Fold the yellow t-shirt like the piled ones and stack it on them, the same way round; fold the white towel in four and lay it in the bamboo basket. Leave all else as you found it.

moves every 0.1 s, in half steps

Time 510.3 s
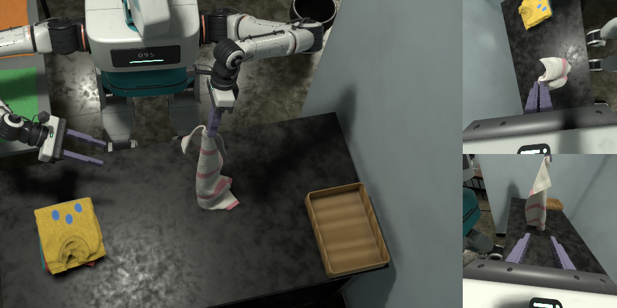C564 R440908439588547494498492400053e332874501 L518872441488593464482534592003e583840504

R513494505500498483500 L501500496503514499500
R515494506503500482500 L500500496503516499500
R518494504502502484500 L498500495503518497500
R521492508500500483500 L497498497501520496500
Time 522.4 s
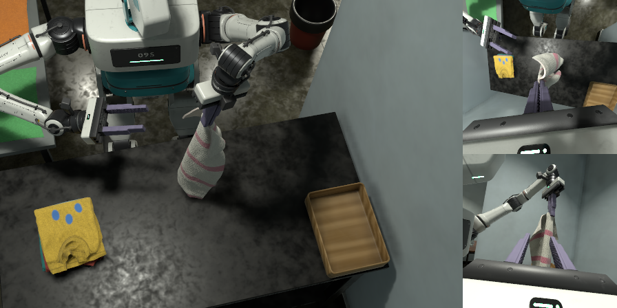C564 R473872452595470493493500400053e339881484 L514845436480598494586521546003e557824492

hold
hold
hold
hold
hold
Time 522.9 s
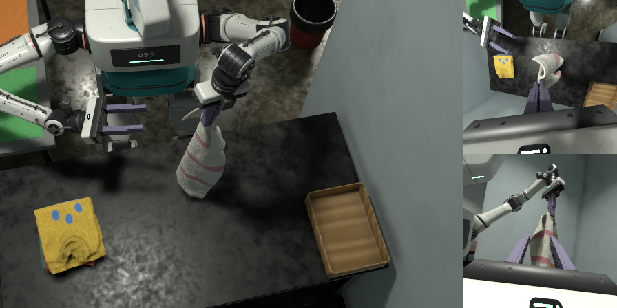C564 R473872452595470493493500400053e339881484 L514845436480598494586521546003e557824492

hold
hold
hold
hold
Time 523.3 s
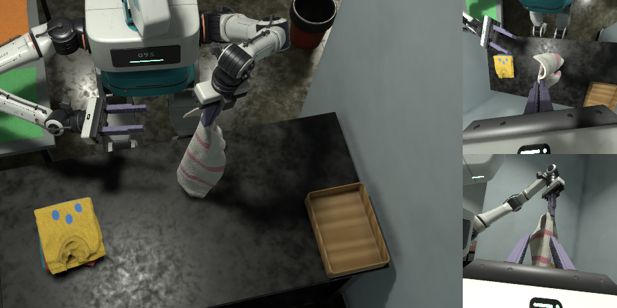C564 R473872452595470493493500400053e339881484 L514845436480598494586521546003e557824492

hold
hold
hold
hold
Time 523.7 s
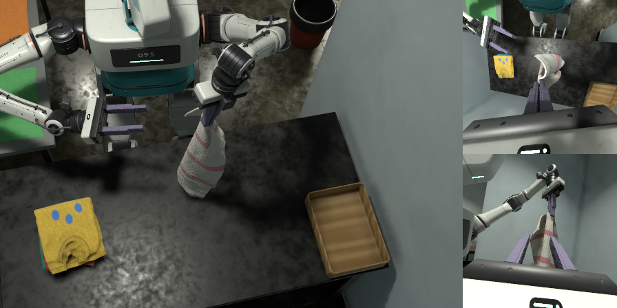C564 R473872452595470493493500400053e339881484 L514845436480598494586521546003e557824492

hold
hold
hold
hold
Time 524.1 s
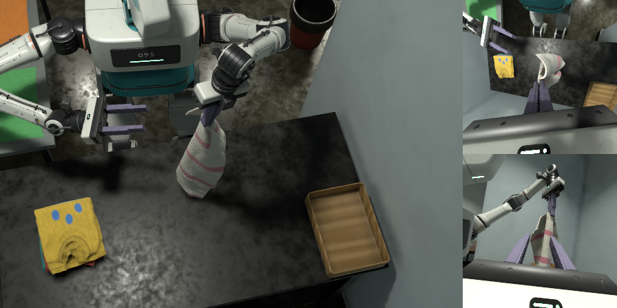C564 R473872452595470493493500400053e339881484 L514845436480598494586521546003e557824492

hold
hold
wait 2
R507502498504494495500
R514504497507488492497
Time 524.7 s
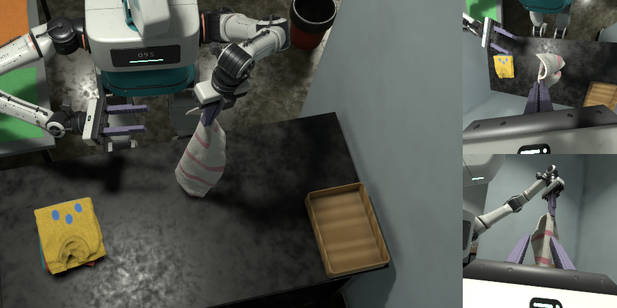C564 R473872452595468494494501400053e340881482 L514845436480598494586521546003e557824492

R517508494508484490500
R520506492508484490500
R522506491508484490500e536504456
R525506490508484490496
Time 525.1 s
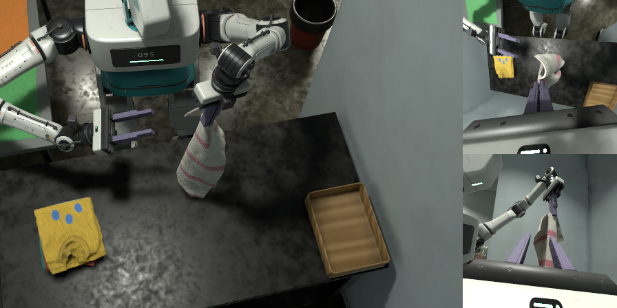C564 R478873450592461504507507401050e347883473 L514845436480598494587520546003e557824492

R527504491506484489500
R527504491506484489500
R529502491508484490500
R531500492508484490496
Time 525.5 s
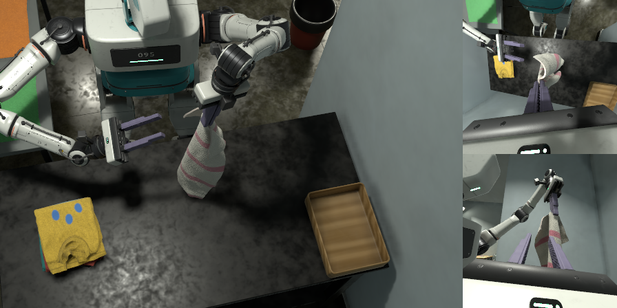C564 R485874448587453515523511403042e357886464 L514845436480598494586520546003e557824492

R532496495508484490500
R530494499508484490500
R528492500506484489500e547506471
R527488502506484489500
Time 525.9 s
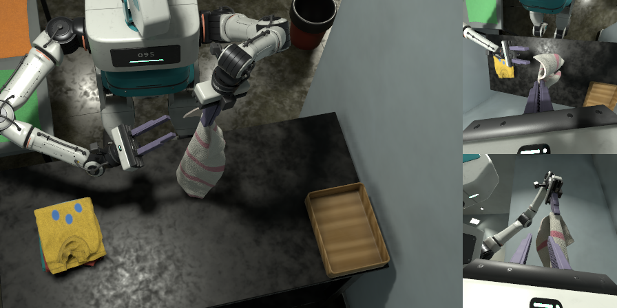C564 R491873447580445523536514408042e368888456 L514845436480598494586521546003e557824492

R525486503507486492500
R521486506507490494500
R517488506
R518488504
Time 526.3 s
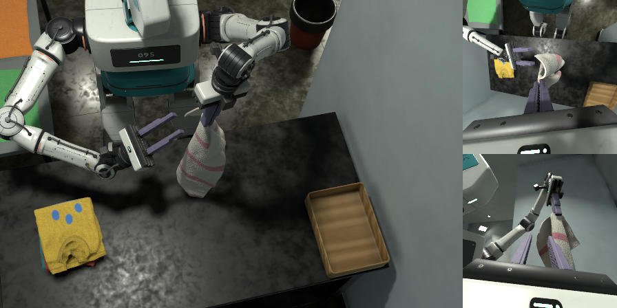C564 R496870448577441526542516411042e375890453 L514845436480598494586521546003e557824492

R519486505500500500500
R522484508
R524482509
R522480508e518492492
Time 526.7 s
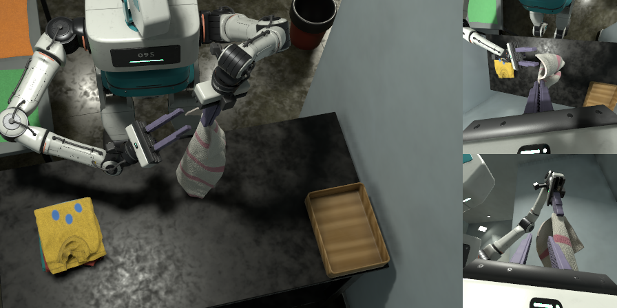C564 R501866450576441526542515411042e378890452 L514845436480598494586521546003e557824492

R521484506e518488492
R521486508
R517486506
R515488506
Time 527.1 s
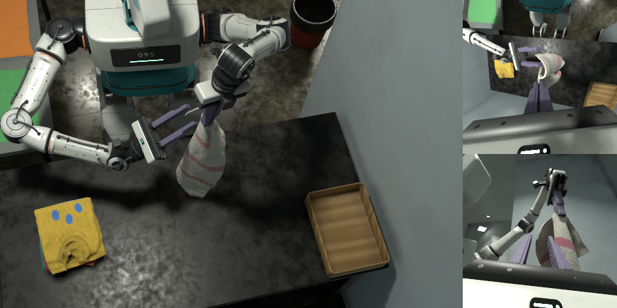C564 R505863452577441526542516411042e381888450 L514845436480598494586521546003e557824492

R511492504
R507494503
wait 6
R500500500500500500486
R502500501500500500471
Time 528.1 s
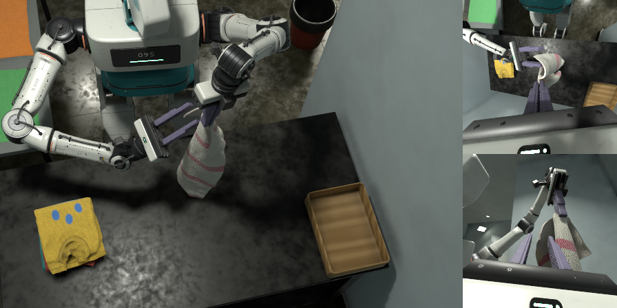C564 R507862452577441526542516411042e383888450 L514845436480598494586521546003e557824492

R503500503
hold
hold
R502500501500500500494
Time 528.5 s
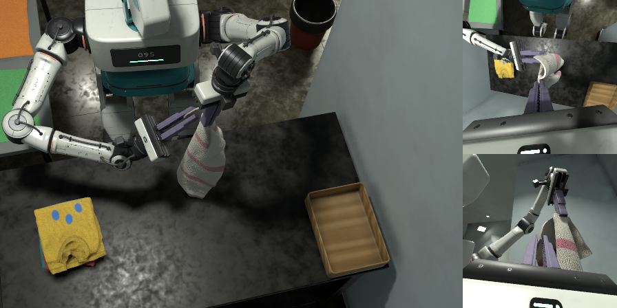C564 R507862452577441526542516411013e383888450 L514845436480598494586521546003e557824492

R502500501500500500494
R500500500500500500495
hold
hold
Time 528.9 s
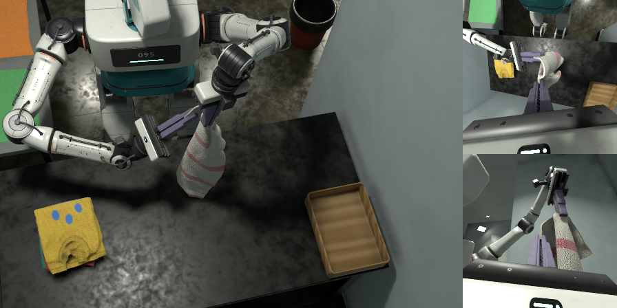C564 R507862453577441526542515411003e383888450 L514845436480598494586521546003e557824492

hold
hold
hold
hold
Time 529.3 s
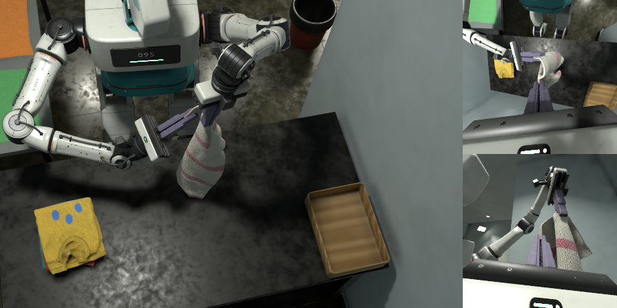C564 R507862453577441526542515411003e383888450 L514845436480598494586521546003e557824492

hold
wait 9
L504506501498500499515
L507512503498500499531
L510512502
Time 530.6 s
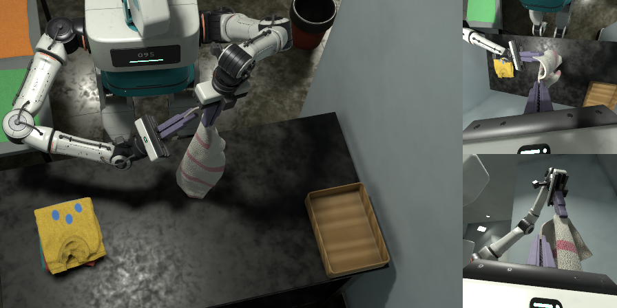C564 R507862453577441526542515411003e383888450 L515847436480598493586521546003e559825493

L512508502500500500538
L520500503
L528494504
L528492504e507498511
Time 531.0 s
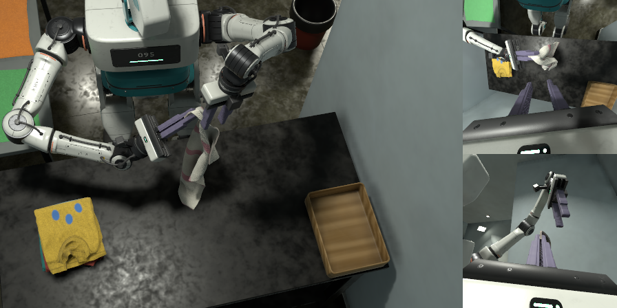C564 R507862453577441526542516411003e383888450 L519847437480598493586521546041e562826494

L525496503e506494513
L522498504503498503500e506494513
R500498500497500501500 L522498504506496507500e506494513
R498496499495502507500 L524498505507494509503e504494512
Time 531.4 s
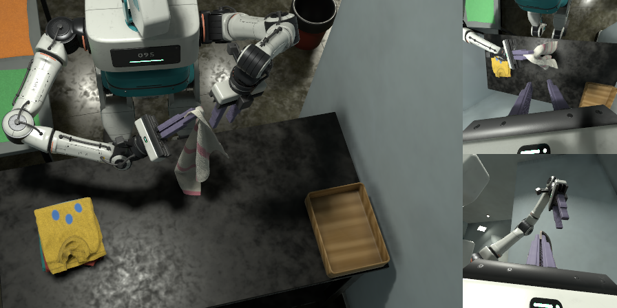C564 R507861453577442527542515411003e383888450 L524846437478597495585522548041e563825497

R496496499493504512500 L524500505509494510500e504494512
R496494499493506514500 L526500505509494510500e504494512
R497492497490508515500 L528502506509492510500e503492514
R494492498489508517500 L530504507509492510500e503494514
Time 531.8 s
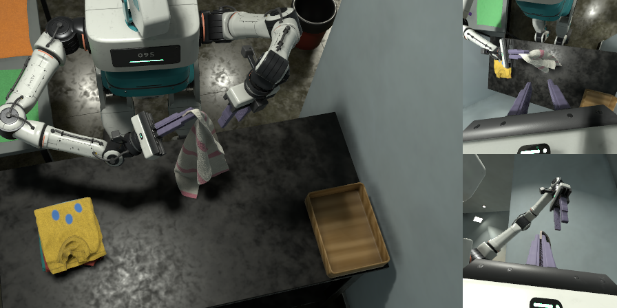C564 R506860452583452526537514408003e378881451 L530846439470595500581525554044e564823500

R494492498489508517500 L530506507509492510500e502494511
R495492496489508517500 L530508507509492510500e502494511
R497492497489508519500 L530512505509494510500e502494511
R497490497487508519500 L530514505509494510500e501494509
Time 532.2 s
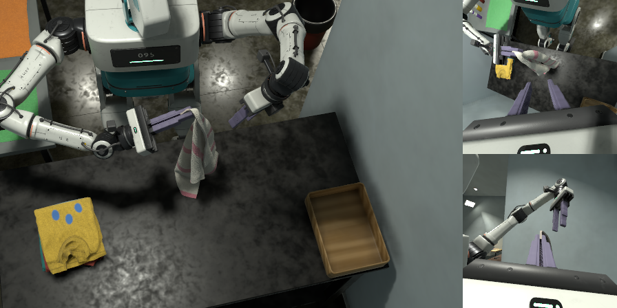C564 R505858451591466524530511405003e372871454 L537848440463593505575527560044e565822502

R495490496487508519500 L530516507509492510500e502496507
R495492496487508519500 L528520506509492510500e509502505
R495490496486510520500 L527522508509492510503
R496490499486510520500 L527526508510494508500
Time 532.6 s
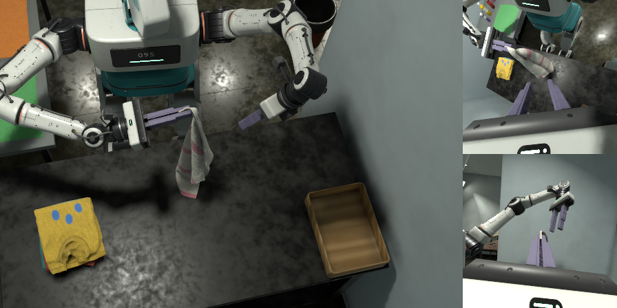C564 R504857451595480522523505403003e368859458 L542852441456589509570528565044e567823504

R494490498488508521500 L525528507509494510500
R495490496488508521500 L524530505509492510500
R495488496485510522500 L524532505509492510500
R497488497487510523500 L521532506509494510500
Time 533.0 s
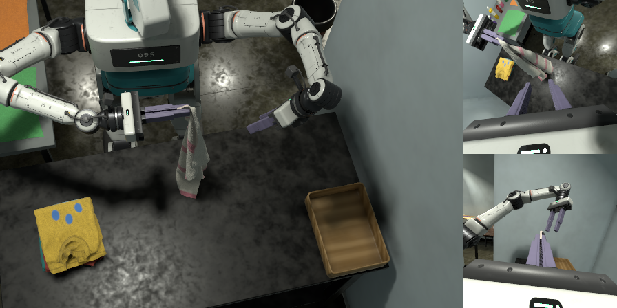C564 R503854450599500515515498401003e366845465 L549859443448584513563529572047e573828504

R495490496487510523500 L519532505509494510500
R496490494487510523500 L518534504511494511500e526532499
R496488494489510524500 L515536506511492511500e532538499
R496488494491512524500 L513538505509492510500e533540502
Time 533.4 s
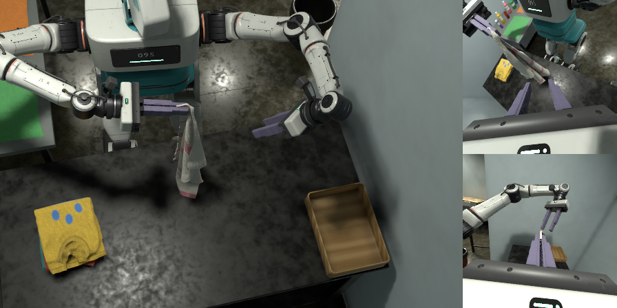C564 R502852449598519507509491401003e369829476 L552867444440578516557528577047e579835504

R495486496490512526500 L513540505509492510500e531538503
R495488496490512526500e532436563 L509540503509494510500e529538502
R496488494492512527500e532448557 L507540503509494510503e527540502
R495488492495512526500e537454556 L506540502509492510500e525540503
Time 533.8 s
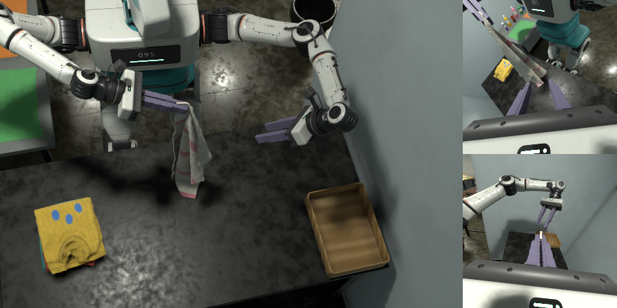C564 R501849448592538497503486401003e375815490 L555876445433572518551526582047e586843504

R496486494495512526500e543458557 L504542501509492510500e522540504
R496486494494514528500e544462553 L501542503509494510500e520540503
R495484492496514528500e546468547 L499540502509492510500e520540503
R495484492499514525500e543478533 L497540501509492510500e518540504
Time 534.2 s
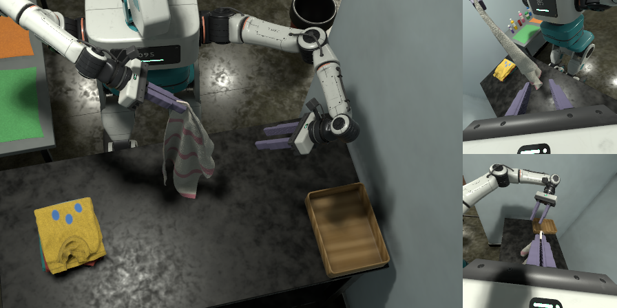C564 R499846446582556487496483402003e385807501 L555885445427566519544523587050e591852505

R495484492501516526500e536486518 L497540501509492510500e516540504
R495484492501518526500e535490509 L496538500509492510500e514538503
R495484492502518524500e538490506 L493538502509494510500e512536502
R496484492502518522500e542490507 L493538502509494510500
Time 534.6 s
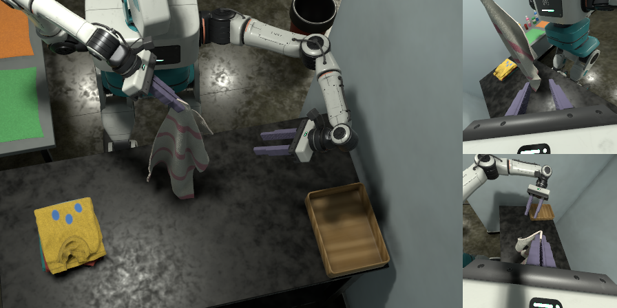C564 R498842444567571478487482402003e394804504 L554894445421558520537520591050e594861506

R496486492503518520500e545492506 L491538501509492510500
R496488492504520518500e545494506 L489536500509492510500
R496490492502520518500e544496503 L490536498509492510500e507534503
R498492495503520516500e539498499 L488534498508492512500
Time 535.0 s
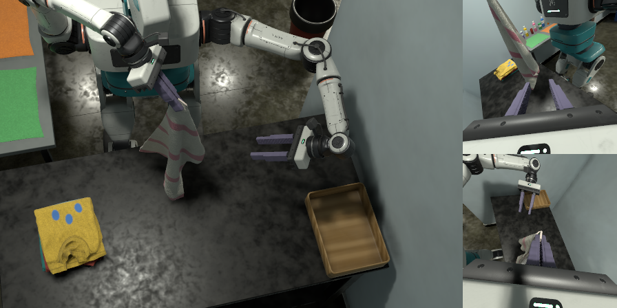C564 R497839443552581471476481405003e403803505 L552902445416551519531516594050e596867507

R498494495504522512500e536502496 L487534500508492512500
R498494495505522510500e532502495 L487530500509494510500e504532501
R497496497504522508500e530502494 L485530499509494510500e504536501
R499498497504524508500e526502493 L486530497509492510500e503532503
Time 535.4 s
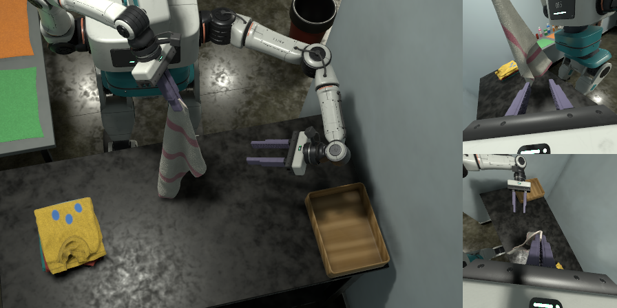C564 R497838442539586467462482409003e410803504 L549909445411542518525512596050e597874507

R499498497504524506500 L486528497509492510500e503530503
R500496496503524503500e522504493 L485526499509492510500e501530503
R499498497503522503500e517506489 L484524498511492511500e500530504
R499498497503522503500e517504489 L484522496509492510500e501526503
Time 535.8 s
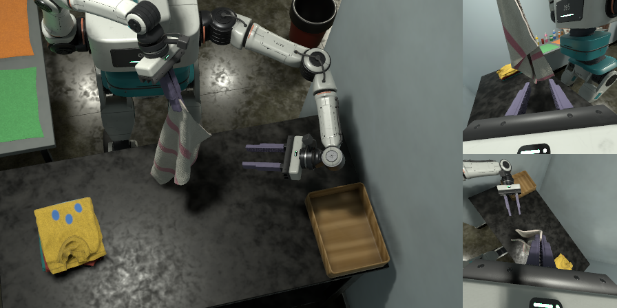C564 R496838441530588463447483417003e415804502 L545915445407534515518506598050e597881508

R499498497504522501500e517506489 L486520497509494510500e501524503
R501498498502522501500e517506489 L485520499507494509500e499522502
R501500498502522501500 L486520497506494507500e500518500
R500500500503520503500e521508489 L488518498e499514502
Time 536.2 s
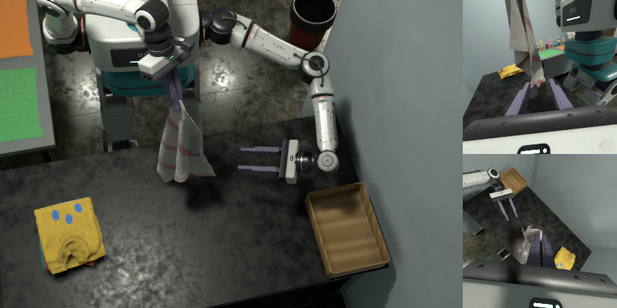C564 R496837440523589460434484427003e420805500 L542919444404527513513501599050e597885508

R500500500503516503500 L487516500e499514502
R499500497502510501500e510506491 L492510499500500500500
hold
hold
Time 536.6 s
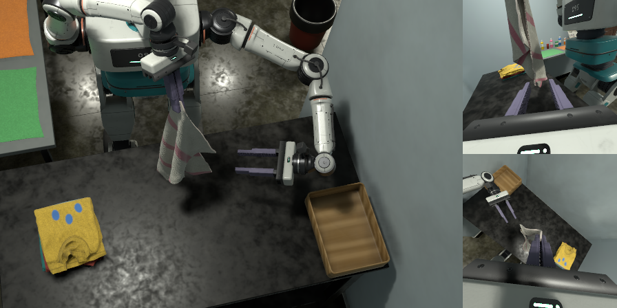C564 R496837440518590460429484432003e422807498 L541922444404526512513500599050e597888508

hold
hold
hold
hold
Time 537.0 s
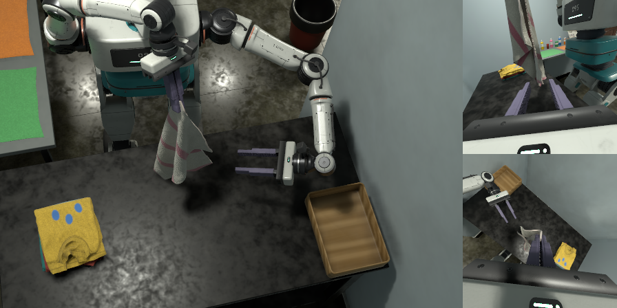C564 R496837440518590460429484432003e422807498 L541922444404526512513500599050e597887508

hold
hold
hold
hold
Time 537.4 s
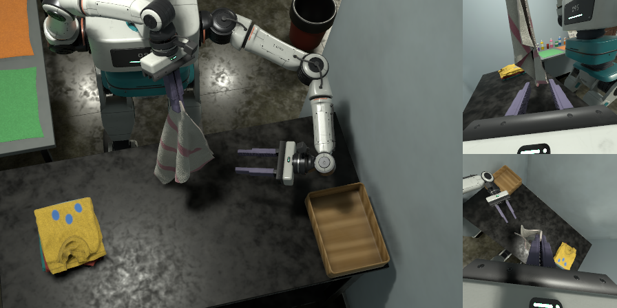C564 R496837440518590460429484432003e422807498 L541922444404526512513500599050e597887508

hold
hold
hold
hold
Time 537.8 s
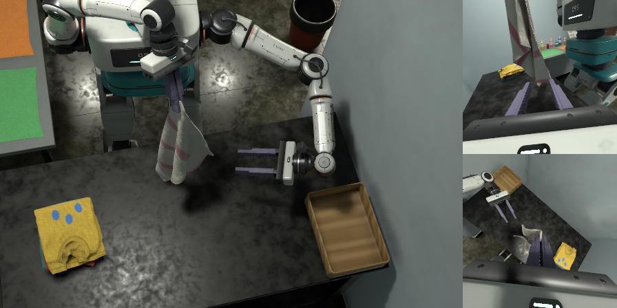C564 R496837440518590460429484432003e422807498 L541922444404526512513500599050e597887508

hold
hold
hold
hold
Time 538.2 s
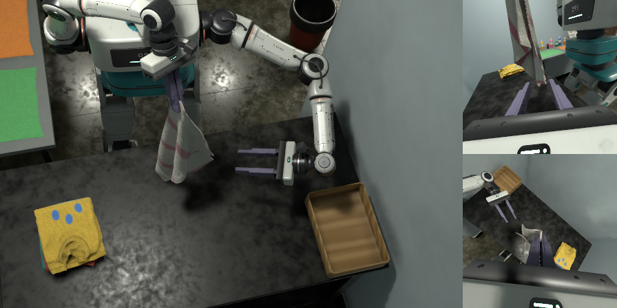C564 R496837440518590460429484432003e422807498 L541922444404526512513500599050e597887508

hold
hold
hold
hold
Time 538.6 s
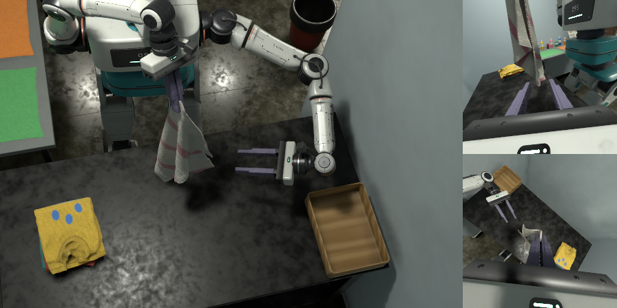C564 R496837440518590460429484432003e422807498 L541922444404526512513500599050e597887508

hold
hold
hold
hold
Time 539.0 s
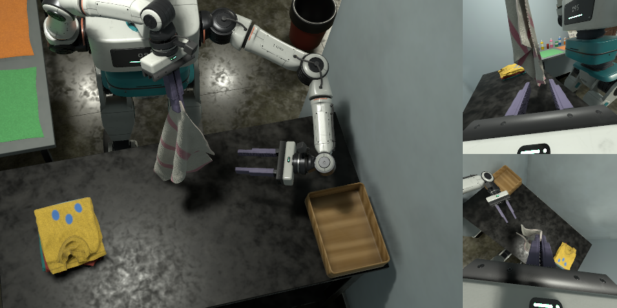C564 R496837440518590460429484432003e422807498 L541922444404526512513500599050e597887508

hold
hold
hold
hold
hold
